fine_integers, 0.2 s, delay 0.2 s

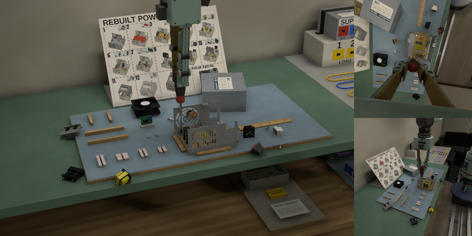R 833 613 214, 2 1 -100, -91 41 -1, 30. Base. Camera -223 1558 816, 67 -59 -46, -67 -74 -3
83298,61281,21371,-16945,26234,-9,3047,0,0,0

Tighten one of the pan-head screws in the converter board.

83404,61250,21635,-23992,19997,-4,2109,11,10,1
